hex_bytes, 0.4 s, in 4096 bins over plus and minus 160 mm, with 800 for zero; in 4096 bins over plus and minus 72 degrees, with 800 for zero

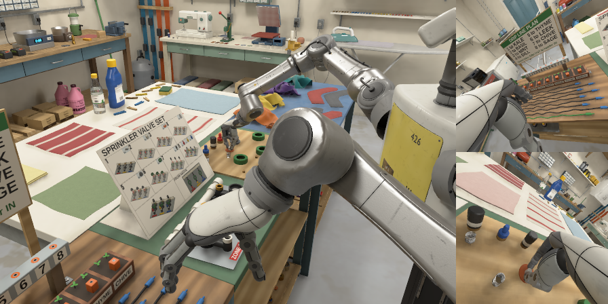R 12 696 1409, 0 100 0, -69 0 72, 0, tips 17 39 134, 17 62 135, 7 47 75, -11 44 67. L -14 388 383, 0 100 0, 100 0 4, 104, tips 9 10 133, 25 -112 135, 7 -113 135, -11 -113 131. Base. Camera 1567, 0 46 89, 100 -1 0

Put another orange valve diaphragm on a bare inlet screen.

80D7ED749800800800FFF8037FF80D8008008008018027DF80080D7DD800800800800800800000800800800800800800800800800800800800800800800
